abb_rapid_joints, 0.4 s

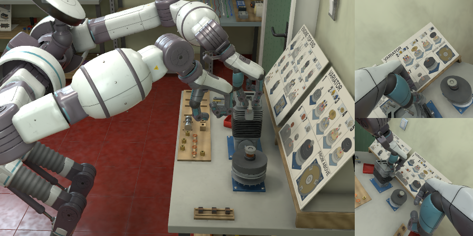R joints -14 105 72 101 99 -71 7, 719 -444 286, 0 0 -100, 94 34 0, 8, tips 24 38 133, 26 79 135, 8 54 93. L joints 142 9 -91 82 65 -75 68, 849 -211 225, 11 -1 -99, -98 18 -11, 0, tips 26 -43 153, 24 -71 156, 9 -56 78. Torso joints 275. Base. Camera 686 -1513 896, -5 87 -49, 100 5 -1
T_ROB_R: MoveAbsJ [-14.5,105.2,72.2,101.5,99.4,-70.8,7.4], vmax, fine, tool0;
T_ROB_R: g_MoveTo 8.2;
T_ROB_R: Set_thumb [24.3,37.7,133.4];
T_ROB_R: Set_index [26.4,78.5,135.2];
T_ROB_R: Set_middle [8.4,54.1,93.0];
T_ROB_L: MoveAbsJ [141.9,8.5,-91.4,82.4,65.3,-75.0,68.0], vmax, fine, tool0;
T_ROB_L: g_MoveTo 0.0;
T_ROB_L: Set_thumb [25.6,-43.3,153.3];
T_ROB_L: Set_index [24.1,-71.0,155.5];
T_ROB_L: Set_middle [8.9,-55.7,78.1];
Set_torso [275.3];
Set_base [0.0,0.0,0.0];

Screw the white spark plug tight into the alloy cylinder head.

T_ROB_R: g_MoveTo 8.3;
T_ROB_R: Set_thumb [24.3,37.8,133.4];
T_ROB_R: Set_index [26.0,78.1,135.5];
T_ROB_R: Set_middle [9.1,54.2,92.6];
T_ROB_L: MoveAbsJ [141.9,8.6,-91.4,82.5,65.3,-75.0,68.0], vmax, fine, tool0;
T_ROB_L: g_MoveTo 11.9;
T_ROB_L: Set_thumb [22.7,-34.9,153.4];
T_ROB_L: Set_index [23.2,-80.9,154.4];
T_ROB_L: Set_middle [8.9,-55.7,83.0];
